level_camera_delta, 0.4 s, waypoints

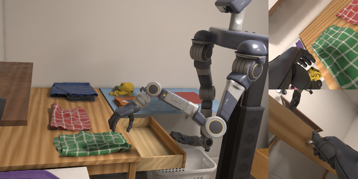R 290 785 1624, -81 53 -23, -51 -85 -16, 0, tips 54 100 78, 22 59 95, 6 57 92, -13 61 97, -31 62 73. L -13 540 1260, -7 100 -1, 99 7 11, 51, tips 14 -14 124, 21 -79 125, 4 -80 125, -12 -80 121, -28 -82 110. Base. Camera 1493, 2 27 96, 100 -9 0

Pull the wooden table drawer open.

R511501503499499500500t500500500i500500499m499500499r500500500l500499501 L500500500500500500501t500500500i500500499m500500500r500500500l500500500 B500500500
